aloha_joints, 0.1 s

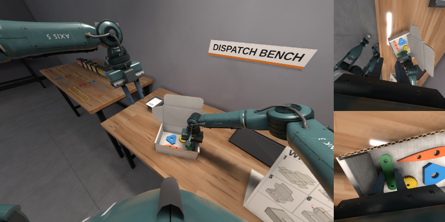R joints 80 22 -116 77 -93 60 -111, 490 -127 799, -1 -1 -100, 20 98 -2, 27. L joints 119 36 -109 91 -56 81 -89, 474 127 1143, -6 -22 -97, 66 -74 13, 33. Torso joints 447. Base. Head 1 40. Camera 114 2 1384, 76 2 -64, 2 -100 0
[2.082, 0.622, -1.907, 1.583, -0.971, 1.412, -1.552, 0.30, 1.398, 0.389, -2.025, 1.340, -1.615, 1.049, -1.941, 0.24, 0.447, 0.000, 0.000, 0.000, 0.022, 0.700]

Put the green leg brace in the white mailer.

[2.081, 0.622, -1.907, 1.583, -0.971, 1.412, -1.552, 0.30, 1.396, 0.388, -2.026, 1.338, -1.615, 1.049, -1.941, 0.38, 0.447, 0.000, 0.000, 0.000, 0.020, 0.699]
